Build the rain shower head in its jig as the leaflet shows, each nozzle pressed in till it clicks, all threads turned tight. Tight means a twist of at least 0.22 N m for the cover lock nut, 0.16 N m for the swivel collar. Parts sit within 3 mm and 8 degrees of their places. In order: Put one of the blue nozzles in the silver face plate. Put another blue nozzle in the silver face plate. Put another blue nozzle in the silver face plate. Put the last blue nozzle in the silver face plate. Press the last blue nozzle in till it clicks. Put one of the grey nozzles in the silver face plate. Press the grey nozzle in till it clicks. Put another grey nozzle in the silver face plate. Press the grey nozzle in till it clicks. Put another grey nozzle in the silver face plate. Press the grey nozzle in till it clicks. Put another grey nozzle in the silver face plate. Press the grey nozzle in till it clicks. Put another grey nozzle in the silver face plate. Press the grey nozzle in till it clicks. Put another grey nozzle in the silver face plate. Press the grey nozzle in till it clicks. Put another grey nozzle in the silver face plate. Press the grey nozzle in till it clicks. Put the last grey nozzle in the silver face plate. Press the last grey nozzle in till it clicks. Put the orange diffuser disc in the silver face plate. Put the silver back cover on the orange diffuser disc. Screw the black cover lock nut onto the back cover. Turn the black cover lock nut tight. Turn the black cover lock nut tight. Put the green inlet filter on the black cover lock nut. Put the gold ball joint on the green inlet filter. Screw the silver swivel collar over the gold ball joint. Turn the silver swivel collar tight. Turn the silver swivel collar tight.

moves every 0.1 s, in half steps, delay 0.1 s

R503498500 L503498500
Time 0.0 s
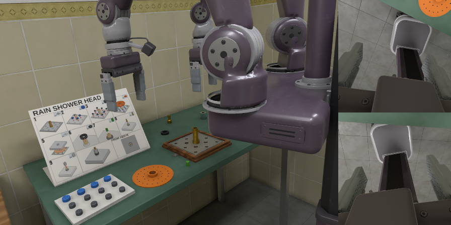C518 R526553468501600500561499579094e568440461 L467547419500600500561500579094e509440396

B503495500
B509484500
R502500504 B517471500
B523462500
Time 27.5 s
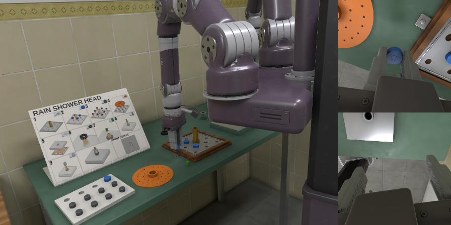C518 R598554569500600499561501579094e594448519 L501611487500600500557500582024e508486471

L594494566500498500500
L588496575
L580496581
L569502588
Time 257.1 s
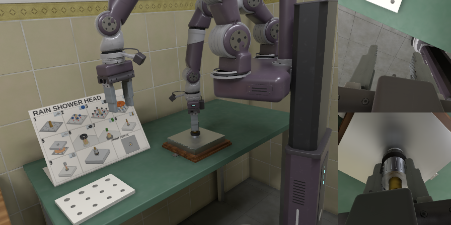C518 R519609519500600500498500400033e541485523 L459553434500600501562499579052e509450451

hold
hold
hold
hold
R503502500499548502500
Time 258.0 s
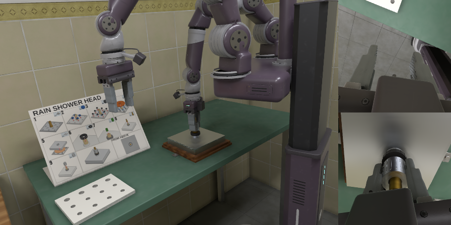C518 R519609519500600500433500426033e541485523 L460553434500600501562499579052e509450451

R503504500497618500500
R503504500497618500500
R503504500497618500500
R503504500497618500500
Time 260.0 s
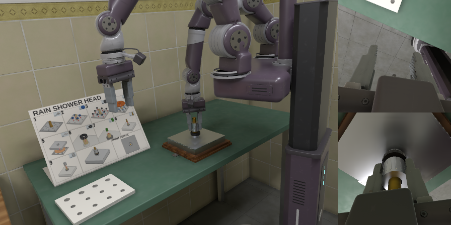C518 R519609519501600500596499471033e540485523 L460553434500600501562499579052e509450451

R502502501499618502500
R503502500499618502500
R503502500499612502515
R503502500499572502500
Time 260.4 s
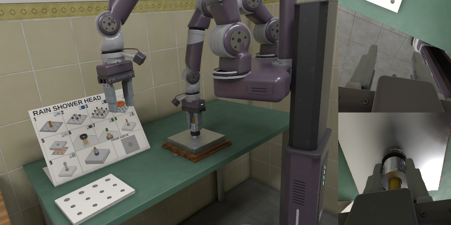C518 R519609519501600500548500412033e540485523 L459553434500600501562499579052e509450451

R503502500500530503500
hold
hold
R503502500499500502500
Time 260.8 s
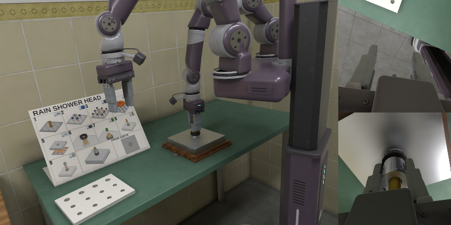C518 R519610519501600500542500409048e540486523 L459554434500600501562499579052e509450451

R500498500499492502500
R502498501500456503500
R502496501502416501500
R502496501500396500500
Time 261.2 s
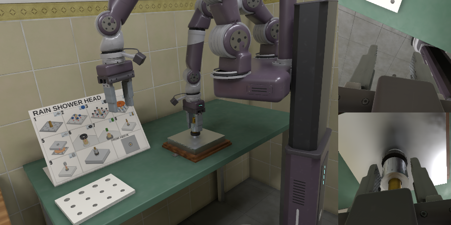C518 R519609519500600500574500433048e540485523 L460553434500600501562499579052e509450451

R502498501500392500500
R503500500502392501500
R503498500502390501500
R503498500500390500500
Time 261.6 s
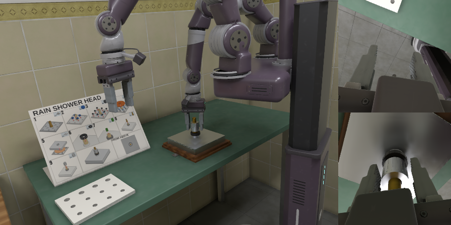C518 R519609519500600500600500495048e541485523 L460553434500600501562499579052e509450451

R502498501500390500500
R502500501500390500500
R502498501502390501500
R504498501502390501500
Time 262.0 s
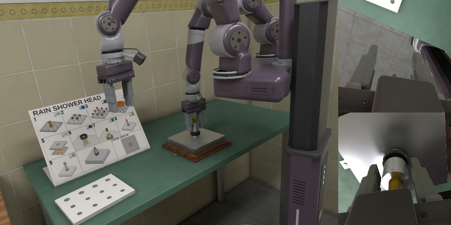C518 R519609519500600500574500567048e541485523 L460553434500600501562499579052e509450451

R503498500502390501500
R503500500500392500500
R503500500500390500500
R502498501502390501500
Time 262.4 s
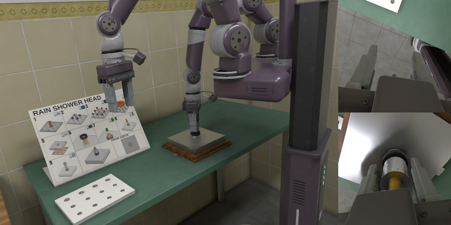C518 R519609519500600499505501600048e541485523 L460553434500600501562499579052e509450451

R502498501502390501500
R503498500503390500500
R504500501503398500460
R502500501500434500460
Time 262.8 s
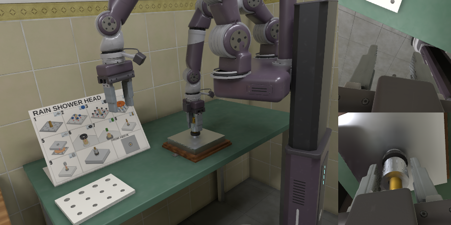C518 R519609519500600500434500575037e541485523 L460553434500600501562499579052e509450451

R502498501500474500463
hold
hold
hold
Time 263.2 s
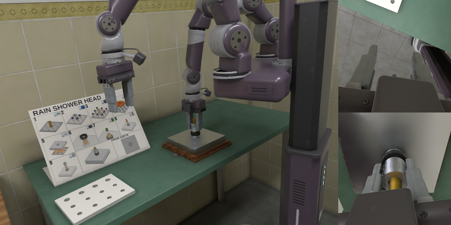C518 R519609519500600500425500567034e541486523 L460553434500600501562499579052e509450451

R502500501499546502504
R502502501499592502500
R502502501500614500500
R502502501498616499500
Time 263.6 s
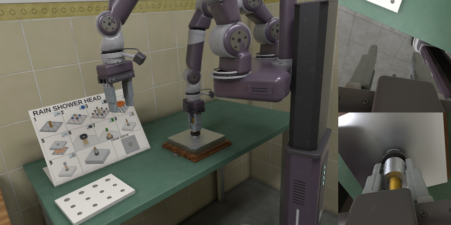C518 R519609519500600500468500595035e541486523 L460553434500600501562499579052e509450451

R502502501497616500500
R502502501497616500500
R502502501497616500500
R502502501497616500500
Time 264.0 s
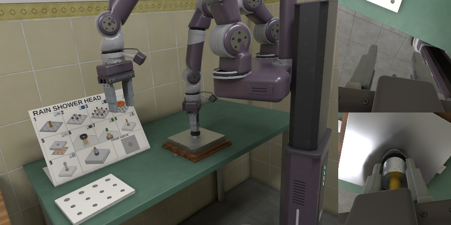C518 R519609519500600501548500588035e541486523 L460553434500600501562499579052e509450451

R502502501497616500500
R502502501497616500500
R502502501497614500500
R502502501499614502500
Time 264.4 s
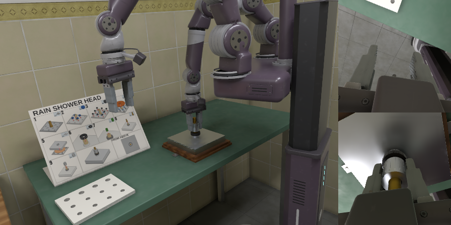C518 R519610519500600500597500525035e540486523 L460553434500600501562499579052e509450451

R502502501499616502500
R502502501499616502500
R502502501499618502500
R502500501499610502500
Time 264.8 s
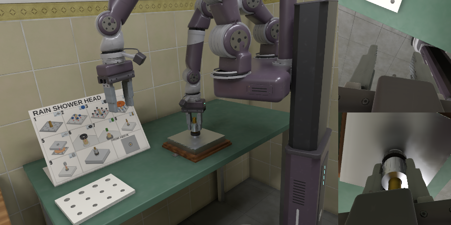C518 R519610519501600500584500446035e540486523 L460553434500600501562499579052e509450451

R502500501499570502500
R502500501499528502500
R502500501500508500500
hold
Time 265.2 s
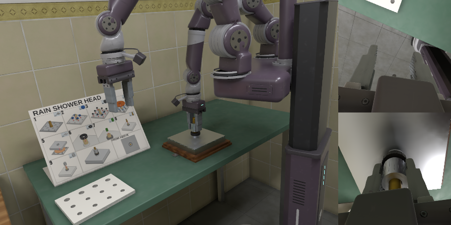C518 R519610519500600500564500423035e540486523 L460553434500600501562499579052e509450451

hold
R502498501500520500500
R502498501500536500500
R502498501500530500500
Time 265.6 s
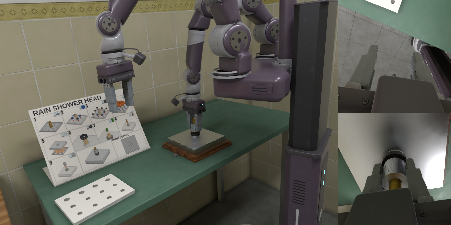C518 R519610519500600500554500416035e540486523 L460553434500600501562499579052e509450451

R500498500
hold
hold
R500498500500500500514
hold
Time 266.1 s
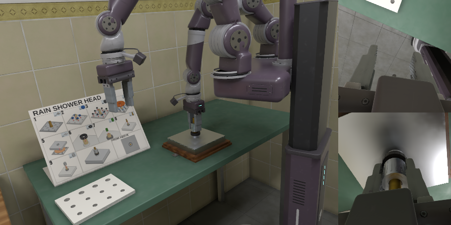C518 R519610519500600500550500413034e540486523 L460553434500600501562499579052e509450451

hold
hold
R504480501
R504446501
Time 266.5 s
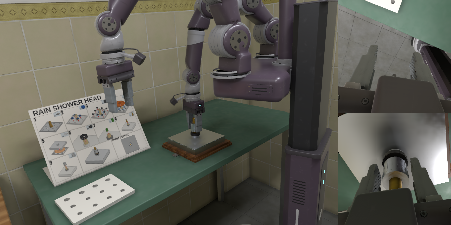C518 R519610519500600500550500413048e540485523 L459554434500600501562499579052e509450451

R503426500
R503428500
R512440511500492500540
R525450530500474500540
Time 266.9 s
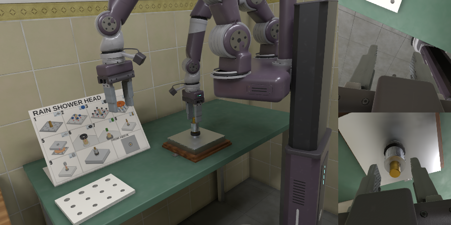C518 R519595519500600500551500414054e547473525 L460553434500600501562499579052e509450451

R537456548500458500540
R548452561500446500500
R553448567501440498500
R556448567503440500500
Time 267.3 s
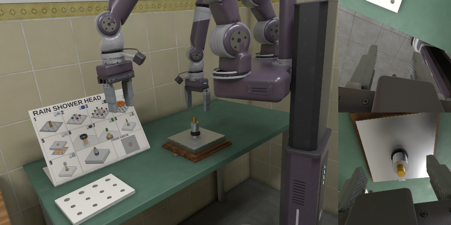C518 R527586529499600499574500433094e555462533 L459554434500600501562499579052e509450451

R548454558503446500500
R537464546501458498500
R525478530501472498500
R512490513
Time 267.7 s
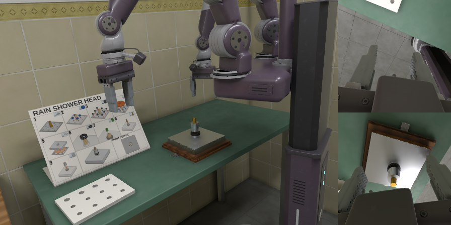C518 R535577539499600499593501462094e563455539 L460553434500600501562499579052e509450451

hold
R502498501
hold
hold
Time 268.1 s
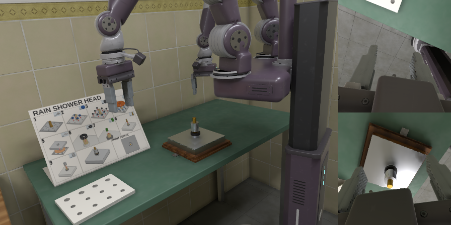C518 R536577540500600500594500465094e564455539 L460553434500600501562499579052e509450451

R503500503
hold
hold
R502498501
hold
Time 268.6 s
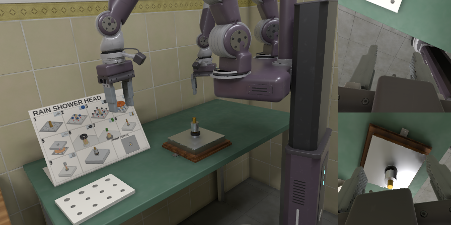C518 R536577540500600500594500465094e564455539 L460553434500600501562499579052e509450451

hold
hold
hold
hold
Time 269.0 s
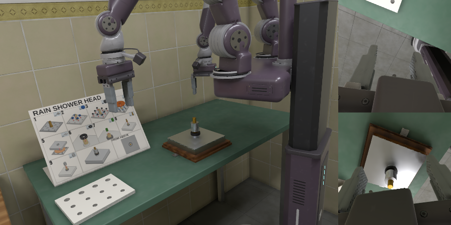C518 R536577541500600500594500465094e564455539 L460553434500600501562499579052e509450451

done
